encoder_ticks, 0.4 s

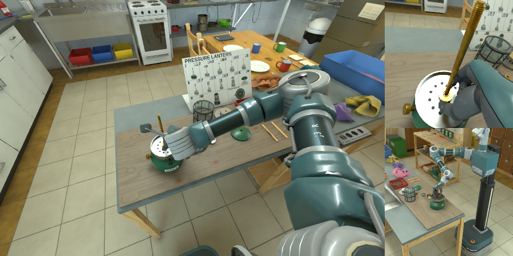R joints 91 42 -114 126 -150 74 -41, 506 -54 121, 21 37 -90, 87 -50 0, 12, tips 16 27 124, 16 66 125, 7 44 66, -10 40 59, -21 40 54. Torso joints 703. Base. Head -20 48. Camera 127 -31 623, 63 -23 -74, -34 -94 0
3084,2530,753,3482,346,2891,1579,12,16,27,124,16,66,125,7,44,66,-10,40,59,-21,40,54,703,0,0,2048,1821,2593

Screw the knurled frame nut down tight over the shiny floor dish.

3031,2271,837,3300,648,3323,2098,0,17,46,119,18,49,120,7,45,63,-10,42,56,-22,42,51,705,0,0,2048,1822,2593
